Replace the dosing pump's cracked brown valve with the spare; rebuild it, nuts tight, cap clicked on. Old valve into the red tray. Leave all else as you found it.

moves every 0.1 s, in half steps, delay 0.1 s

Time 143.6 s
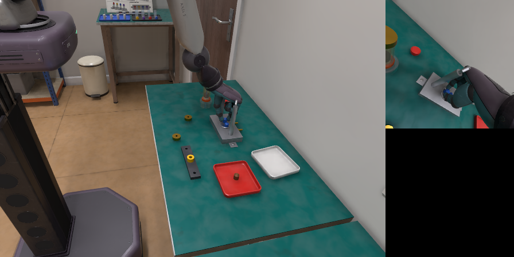C537 R533613415502600492597500524002t515534624i516558626m507545562r490543556l478541551e479477411

hold
hold
hold
Rt500504499i500496499
Rt500501500i500499500
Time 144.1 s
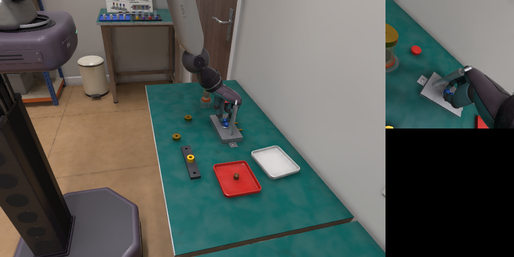C537 R533613415502600492597500524002t515534624i516558626m507545562r490543556l478541551e479478411

Rt500498500i500502500
Rt500496500i500504500
Rt500494500i499507499m500500502r500499502l500499501
Rm500497504r500497503l500498505
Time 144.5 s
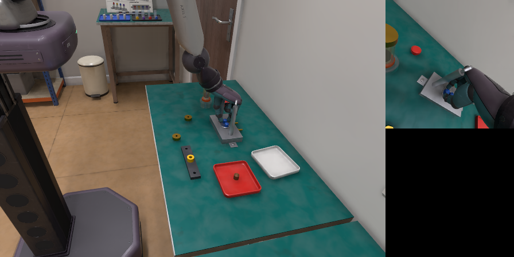C537 R533613415502600492597500524007t515531624i516561626m507545563r490543556l478541551e479478411

Rt500498500m499500505r500498506l500499504
Rm499500504r500499504
R498492498m500500507l501500502
R498480498r500500502
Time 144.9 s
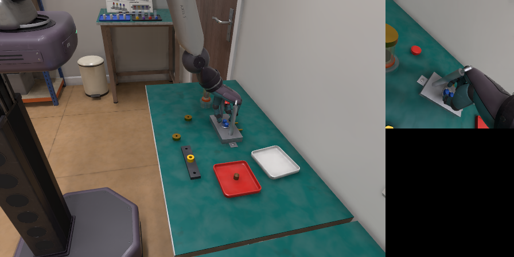C537 R533613415502600492597500524013t515527624i515567625m506544567r490540561l478540555e479478411

R498462498m500500505l500500502
R498444498r500500502l500500502
R498426498r500500502
R498408498r500500502l500500502
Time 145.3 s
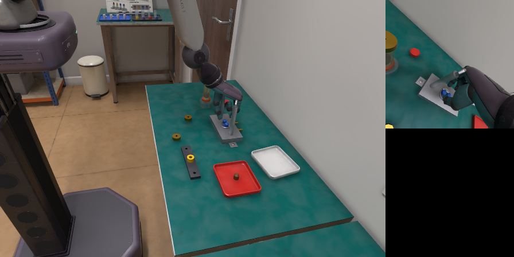C537 R533608415502600492597500524012t515528624i515567625m506543574r490540563l478540558e476472410

R498396500r500500502
R498392500
R498396498l501499501
R498408498
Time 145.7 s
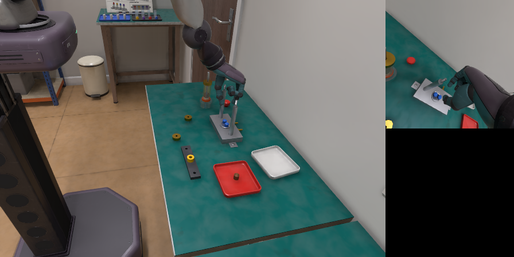C537 R533592415502600492597500524012t515528624i515567625m506543574r490540566l478540559e467459407

R498430498
R498456498
hold
R498492498
